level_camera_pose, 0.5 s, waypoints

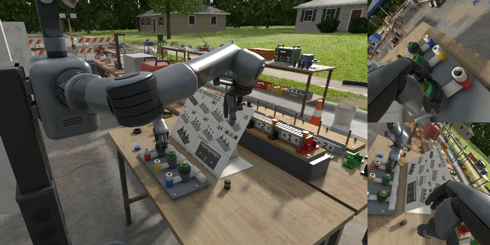R 163 296 742, 0 100 0, 1 0 100, 46, tips 17 16 124, 26 78 125, 6 78 125, -13 40 67. L -130 585 1079, 0 100 0, -49 0 87, 51, tips 17 -14 124, 27 -81 125, 6 -82 125, -14 -43 56. Base. Camera 665, 0 39 92, 100 0 0
R541574436500600500501500600046t500500500i500500500m500500500r500500500 L468646520500600500451500587051t500500500i500500500m500500500r500500500 B500500500

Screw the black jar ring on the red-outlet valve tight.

R541574436500600499501501600046t499500500 L468646521500600499499501600037t502474495i499514498m500514497r500501500 B500500499
